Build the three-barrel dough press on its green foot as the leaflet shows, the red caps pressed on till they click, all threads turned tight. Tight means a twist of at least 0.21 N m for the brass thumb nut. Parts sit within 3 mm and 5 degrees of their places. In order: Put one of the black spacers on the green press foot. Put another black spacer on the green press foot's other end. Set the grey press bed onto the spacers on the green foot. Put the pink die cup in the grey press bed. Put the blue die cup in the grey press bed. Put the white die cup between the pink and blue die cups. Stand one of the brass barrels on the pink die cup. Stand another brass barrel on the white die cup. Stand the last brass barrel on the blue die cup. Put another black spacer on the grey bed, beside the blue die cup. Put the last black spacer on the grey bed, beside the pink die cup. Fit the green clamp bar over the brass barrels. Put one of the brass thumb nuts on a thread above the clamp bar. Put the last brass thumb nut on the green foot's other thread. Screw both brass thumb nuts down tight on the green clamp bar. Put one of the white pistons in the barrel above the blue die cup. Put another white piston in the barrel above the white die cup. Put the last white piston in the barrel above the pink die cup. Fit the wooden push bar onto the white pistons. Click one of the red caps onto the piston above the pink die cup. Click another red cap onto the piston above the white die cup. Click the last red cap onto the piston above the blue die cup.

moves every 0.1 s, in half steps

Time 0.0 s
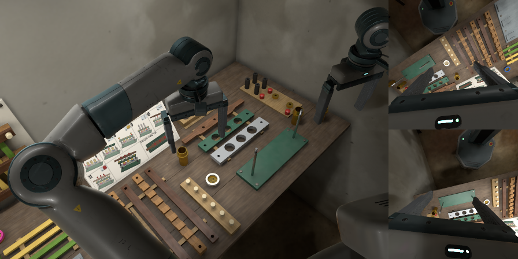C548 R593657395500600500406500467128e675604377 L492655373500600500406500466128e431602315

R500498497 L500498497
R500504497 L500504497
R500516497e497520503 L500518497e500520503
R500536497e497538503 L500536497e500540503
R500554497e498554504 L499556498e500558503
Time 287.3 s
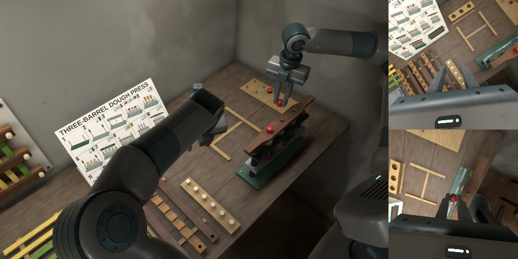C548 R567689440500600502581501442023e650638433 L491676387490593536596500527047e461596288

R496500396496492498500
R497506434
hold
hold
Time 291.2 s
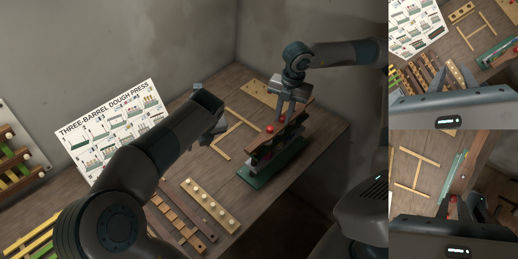C548 R566695427500600500583500445023e650639433 L491675387490593536596500527047e461596288

hold
R500498497500500500523
hold
hold
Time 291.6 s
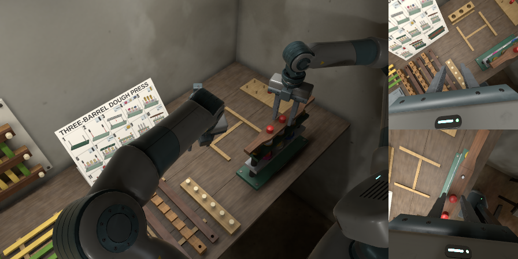C548 R566695427500600500583500445046e650639433 L491675387490593536596500527047e461596288

R500494497
R500470497
R500446500
R503436513502498499500
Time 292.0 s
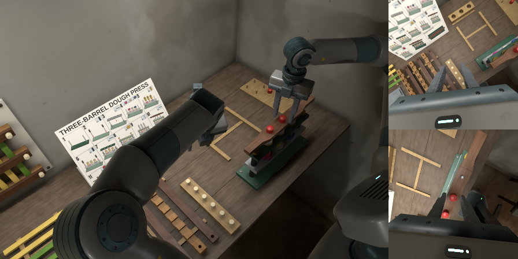C548 R566690427500600500584500445046e650638433 L491676387490593536596500527047e461596288

R506442532503496497500
R510466565505494496500
R514492595506492498500e500508503
R519524622507492496500
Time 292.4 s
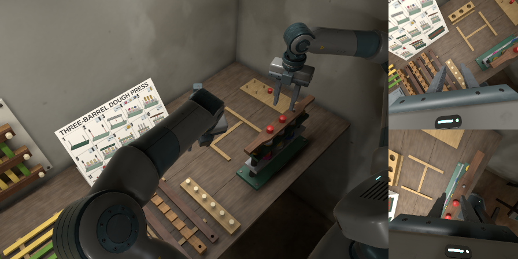C548 R568685438501600502585500448046e650637433 L491676387490593536596500527047e461596288

R522548638507490496500
R524566647509490495500
R524576650509488495500
R524582650510488497500
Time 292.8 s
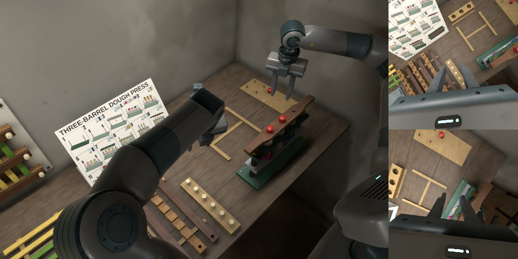C548 R571695461503600505588500453046e650643435 L491676387490593536596500527047e461597288

R524586647510488497500e484538518
R524590647512488495500
R523590645512490495500
R523592645512490495500
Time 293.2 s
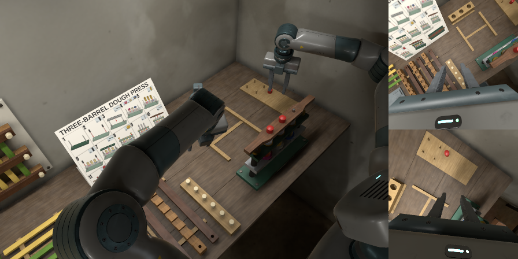C548 R575710485505599509591499458046e647649438 L491675387490593536596500527047e461596288

R521594644510490497500
R521594644510488497500
R523594643512488498500
R520594639512488498500
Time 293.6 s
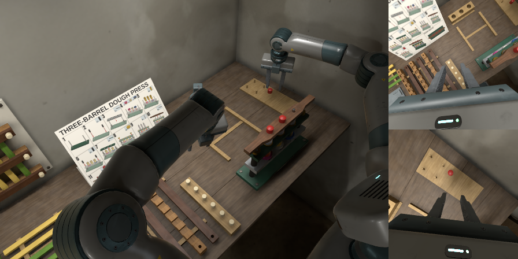C548 R578725508506599513593499464046e639656442 L491676387490593536596500527047e461596288

R521592631512490498500
R516580609510492497500
R511566582509494498500
R506542550
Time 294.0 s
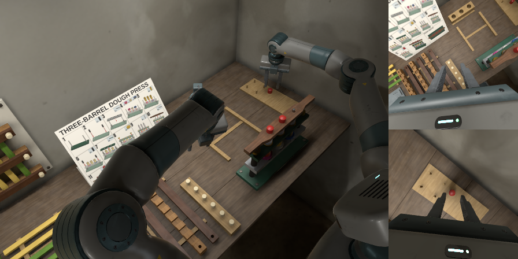C548 R580738525507598517595499468046e628664445 L491676388490593536596500527047e461596288

hold
hold
hold
hold
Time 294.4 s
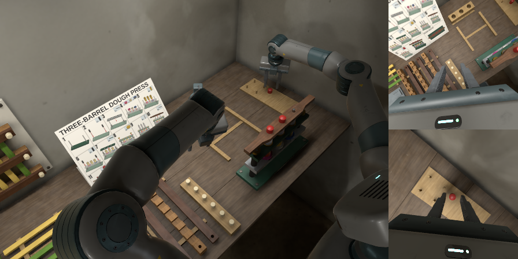C548 R581740527506598519595500468046e626666445 L491675387490593536596500527047e461596288

hold
R499512498
R497526500
R497538500
R499536498
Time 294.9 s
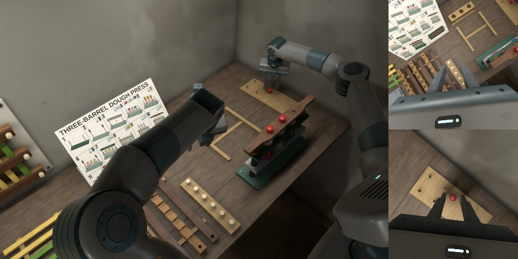C548 R580743528506598519595500468046e625667445 L491675387490593536596500527047e461596288

R500524497
hold
R500502497
R500498497
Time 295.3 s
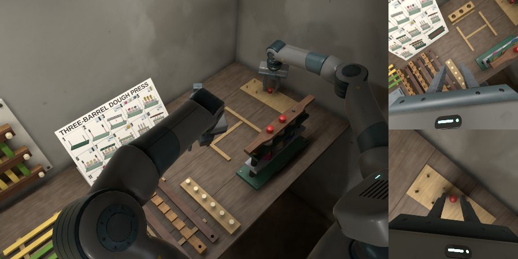C548 R580747528506598519595500468046e625669446 L491676387490593536596500527047e461596288

hold
hold
R500498497500498500460
R500498497500498500460
R500496497500500500466
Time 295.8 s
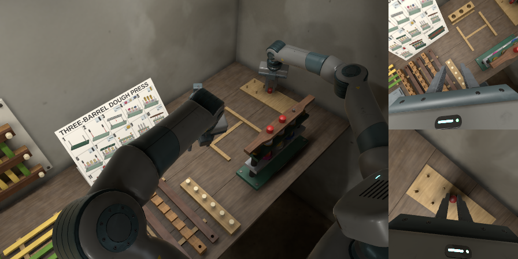C548 R580747528506598519595500469023e625669446 L491676387490593536596500527047e461596288

hold
R500494497
R500488497
R499464496e495482497
R499434493e499468496
